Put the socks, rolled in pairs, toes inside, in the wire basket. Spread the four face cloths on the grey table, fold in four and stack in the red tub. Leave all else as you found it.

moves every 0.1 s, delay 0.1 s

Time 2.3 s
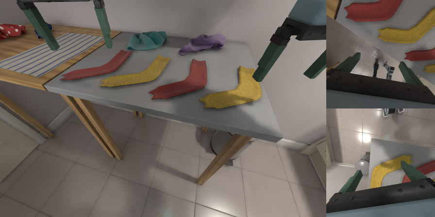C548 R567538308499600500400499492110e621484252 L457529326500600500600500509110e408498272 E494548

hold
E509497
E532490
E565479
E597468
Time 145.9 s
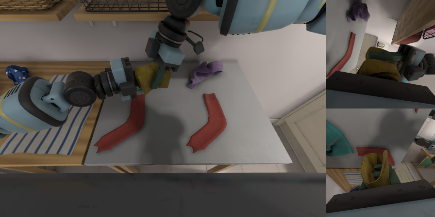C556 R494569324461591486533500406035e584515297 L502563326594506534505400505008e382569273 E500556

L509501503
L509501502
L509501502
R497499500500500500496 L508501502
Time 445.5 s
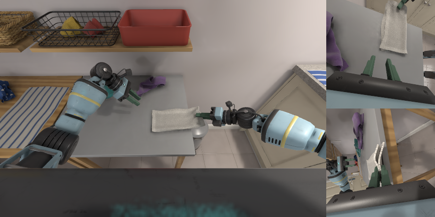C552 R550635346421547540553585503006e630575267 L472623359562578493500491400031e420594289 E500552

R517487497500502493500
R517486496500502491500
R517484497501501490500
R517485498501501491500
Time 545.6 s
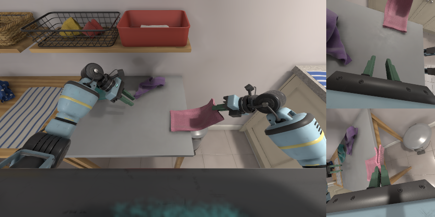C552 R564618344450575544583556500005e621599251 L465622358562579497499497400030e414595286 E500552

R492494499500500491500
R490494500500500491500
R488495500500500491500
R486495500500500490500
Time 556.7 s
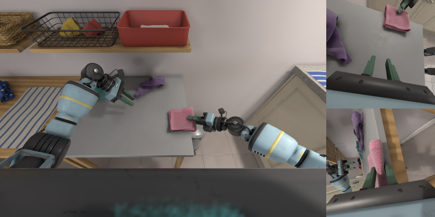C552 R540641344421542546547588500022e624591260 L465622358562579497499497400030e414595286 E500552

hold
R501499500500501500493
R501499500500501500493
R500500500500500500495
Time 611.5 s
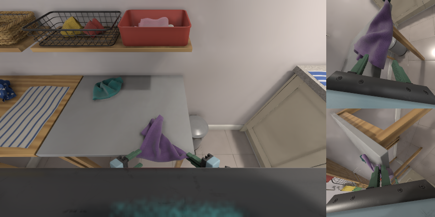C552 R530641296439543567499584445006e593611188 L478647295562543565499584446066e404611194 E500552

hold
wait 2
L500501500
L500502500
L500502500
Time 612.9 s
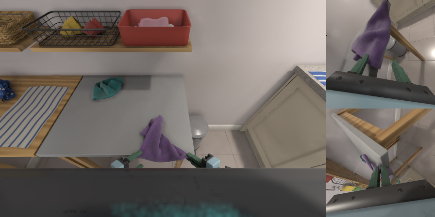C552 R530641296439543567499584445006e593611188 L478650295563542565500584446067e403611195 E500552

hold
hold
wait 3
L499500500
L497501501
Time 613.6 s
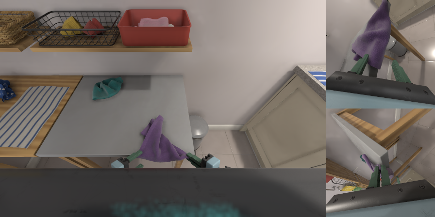C552 R530641296439543567499584445006e593611188 L478650295563542566500584446067e403611195 E500552

L494501503
L492501505
L492501505
L493501504
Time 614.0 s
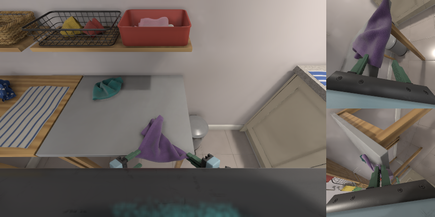C552 R530641296439543567499584445006e593611188 L476650296563542565500584446067e401610196 E500552

L494501503
L496501502
L498501501
hold
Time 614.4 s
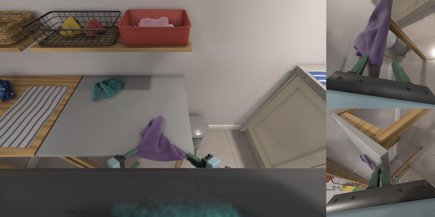C552 R530641296439543567499584445006e593611188 L474650297563542566500584446067e399609198 E500552

hold
L499501501
L499501502
L499501503
L499502503
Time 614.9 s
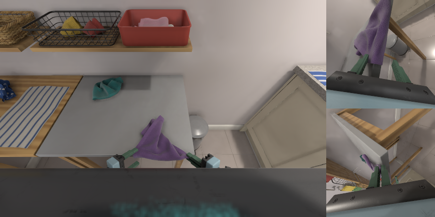C552 R530641296439543567499584445006e593611188 L473650298563542566500584446067e398609198 E500552

L499502503
hold
L499502501
hold
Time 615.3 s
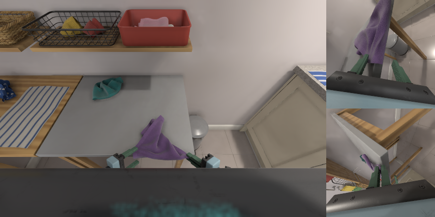C552 R530641296439543567499584445006e593611188 L473650299563542566500584446067e398610200 E500552

hold
hold
L498499497
L497497495498500501500
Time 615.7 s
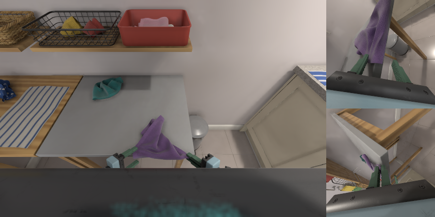C552 R530641296439543567499584445006e593611188 L472650299563542566500584446067e397610200 E500552

L496494494
L495492495499499501493
L496492498
R500500500500500500497 L498493500500500500494
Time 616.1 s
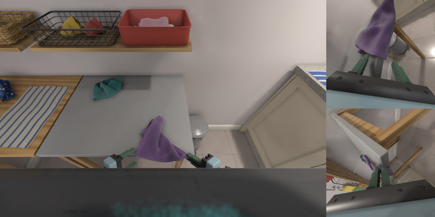C552 R530641296439543567499584445006e593611188 L471648297562544565499583445060e397608196 E500552

L499494501
L499495501500500500494
L499495501
L500496500500500500494
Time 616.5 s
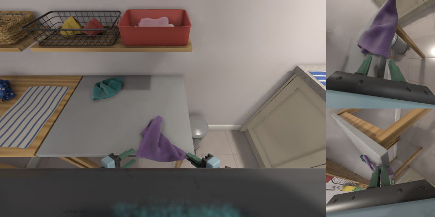C552 R530641296439543567499584445005e593611188 L470645297562544565499583445048e397608196 E500552

R500500500500500500508 L500497499e497498501
L500498498500500500494
L500498498
R500501500500500500490 L500498497500500500493
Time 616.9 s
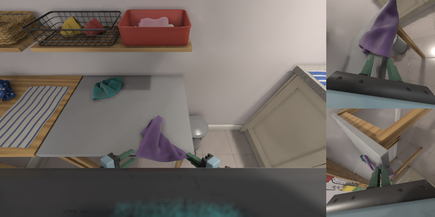C552 R530641296439543567499584445005e593612188 L470643297562544565499583445036e396607196 E500552

R500500500 L500497497
L500496498500500500493
L500496498
L500497497500500500493
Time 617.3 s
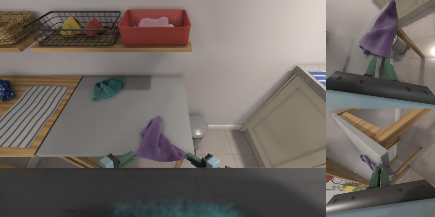C552 R530641296439543567499584445004e593612188 L470642296562544565499583445022e397607194 E500552

L500498498
L500499499
hold
L500500500500500500494
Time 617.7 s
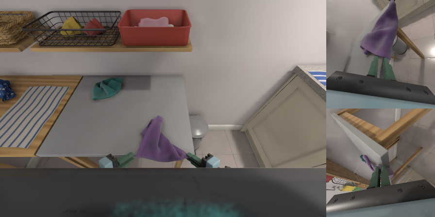C552 R530641296439543567499584445004e593612188 L470641295562544565499583445015e397606193 E500552

L500499499
L500499499500500500493
hold
hold
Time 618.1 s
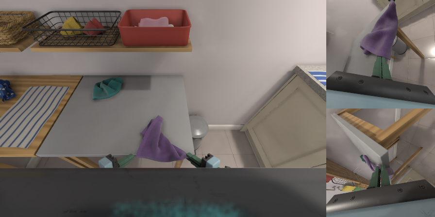C552 R530641296439543567499584445004e593612188 L470641295562544565499583445000e397606193 E500552

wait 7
L501501499501500500513
L501502497502500500525
L501504495503500499500
L501505495504500499525
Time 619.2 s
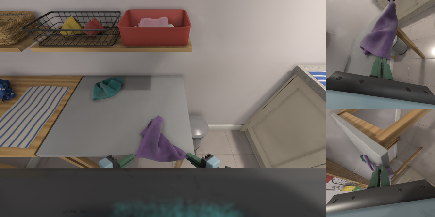C552 R530641296439543567499584445004e593612188 L470641294562543566499584446013e397606193 E500552

L502505496504500500500
L503505497505501500513
L503505499505500500500
L502505501505500500514
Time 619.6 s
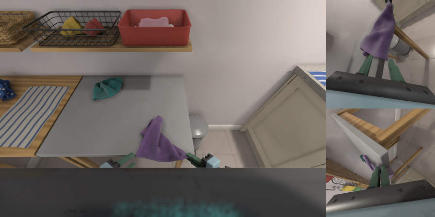C552 R530641296439543567499584445004e593612188 L471643292563538568499588452051e395604192 E500552

L503505503506500500500
L504505505506500500513
L504504506505500500500
L504502507503500500500
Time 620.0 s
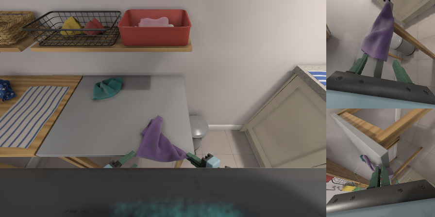C552 R530641296439543567499584445004e593612188 L472646294562532571500592460077e395605195 E500552

L503501509
L503500510
L503500512
L503500512500500500503
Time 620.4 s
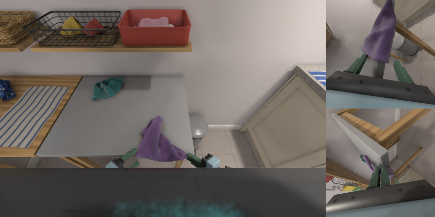C552 R530641296439543567499584445004e593612188 L474646297562530572500593462077e396608198 E500552

L502500510
L501500508
hold
hold
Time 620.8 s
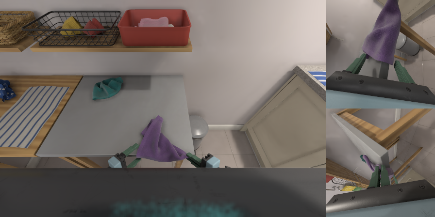C552 R530641296439543567499584445004e593612188 L475646302562530572500593462080e397610201 E500552

hold
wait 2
L500499500
L500497500
L501495500
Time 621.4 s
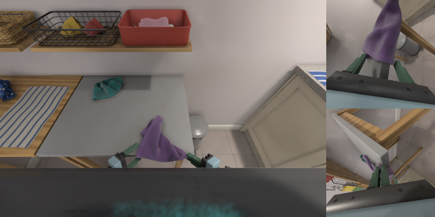C552 R530641296439543567499584445004e593612188 L475646302562530572500593462080e398610201 E500552

L501493500501500500497
L500494500
L500497498
L500498495
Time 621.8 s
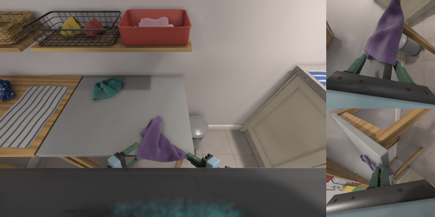C552 R530641296439543567499584445004e593612188 L475644302562529572500593463077e398610200 E500552

L500498493500500500493
L500499492
L500499492500500500494
L500499492
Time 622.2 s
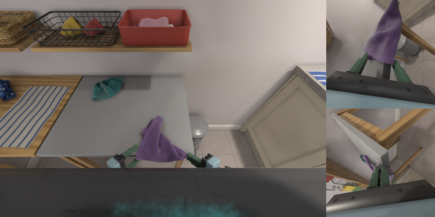C552 R530641296439543567499584445004e593612188 L475643299562529572500593463070e398609197 E500552

L500499493500500500493
L500499494
L500499494500500500493
L500499495
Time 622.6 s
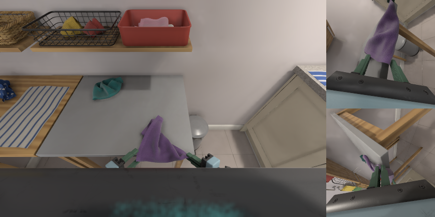C552 R530641296439543567499584445004e593612188 L475643296562529573500593463057e398608195 E500552

L500499496500500500491
L500499497
L500499497500500500491
L500499497
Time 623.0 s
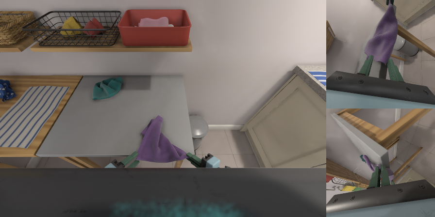C552 R530641296439543567499584445004e593612188 L475642294562529573500593463041e398607193 E500552

L500499497500500500492
hold
L500500499500500500492
L500500499
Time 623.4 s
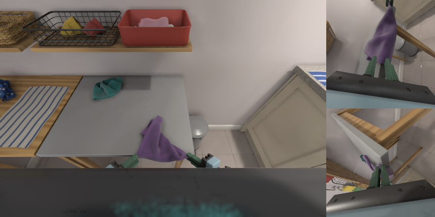C552 R530641296439543567499584445004e593612188 L475642293562529573499593463024e398606192 E500552

L500500498500500500493
hold
L500501499
L500501499500500500491
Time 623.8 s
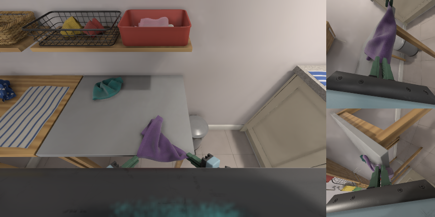C552 R530641296439543567499584445004e593612188 L475642293562529573499593463009e398606192 E500552

hold
hold
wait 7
L500501498501500500510
L501502497503500500520
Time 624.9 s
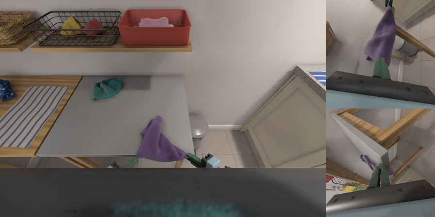C552 R530641296439543567499584445004e593612188 L475642292562529573499593463000e398606191 E500552

L503504495505500500500
L504505494507500500515
L504506493509500499500
L504506494510500500510
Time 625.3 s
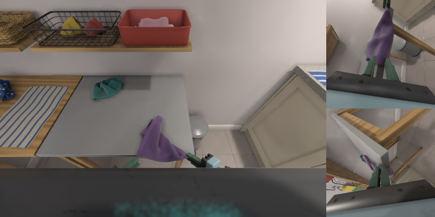C552 R530641296439543567499584445004e593612188 L476644290562524574500595470030e396605192 E500552

L503505495510500500500e491501514
L504505496510501500507e492502516
L504505499511500500500e495504517
L504504500512500500507e497506519
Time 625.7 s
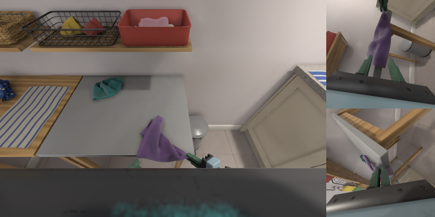C552 R530641296439543567499584445004e593611188 L477646288563512577500599485047e393605198 E500552

L503505500513500500500e500507518
L503505501514500500507e503508519
L504503501514500500500e503508520
L504503500513500500507e504508520
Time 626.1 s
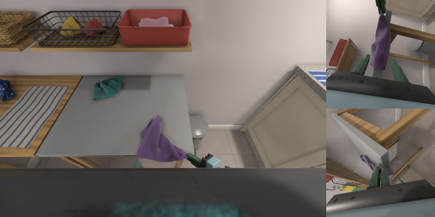C552 R530641296439543567499584445004e593612188 L479648288562496578500600505061e393609206 E500552

L504502500511500500500e504507519
L504500502510500500500e504506517
L504500504508500500500
L504499507507500500500
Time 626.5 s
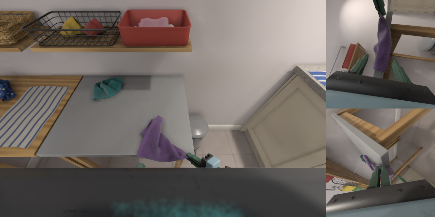C552 R530641296439543567499584445004e593612188 L481649288562482576500597523068e394612214 E500552

L503499510506500500500e504505514
L503499512505500500503e502504519
R500500500 L503499511503500500500
L502498508502500500500
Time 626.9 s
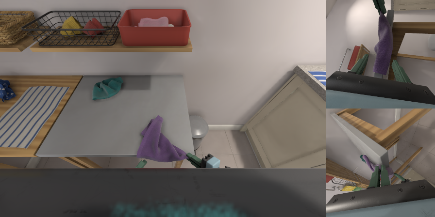C552 R530641295439543567499584445004e593611187 L482648292562475574500595532068e397614220 E500552

L501497503
L500495501
L500493500
L500492499
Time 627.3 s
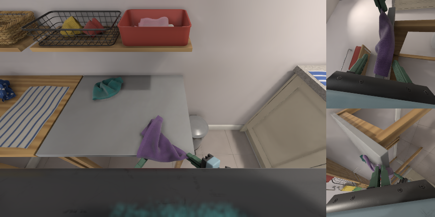C552 R530641295439543567499584445004e593611187 L483647294562473573501594534071e397614222 E500552

L500493499
L500495499
hold
hold
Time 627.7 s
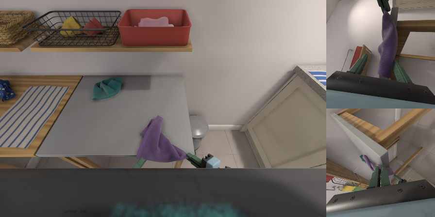C552 R530641295439543567499584445004e593611187 L483644294562473573500594534071e395613221 E500552

L500499500
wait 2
L500499499
L500499497
L500500496501500500500
L500500495
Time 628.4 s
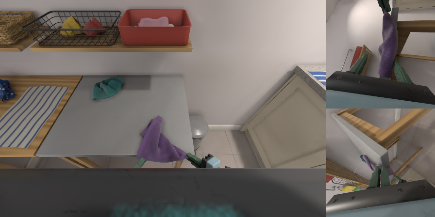C552 R530641295439543567499584445004e593611187 L483644293562474574500594533071e395613221 E500552

L500500494
L500499495
L500499496
L500498497500501500495
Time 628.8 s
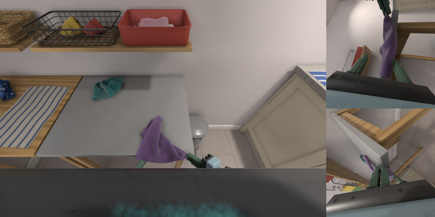C552 R530641295439543567499584445004e593611187 L483643291562473573500594534071e395613220 E500552

L500498498
L500497500500500500495
L499497500
L499497501500500500495
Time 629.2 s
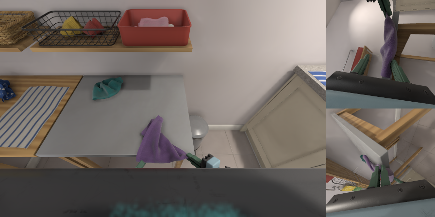C552 R530641295439543567499584445004e593611187 L483642290563473573501594534062e394612219 E500552

L499497501
L498496501499500500494
L497496502497500500500
L497496502496500499494
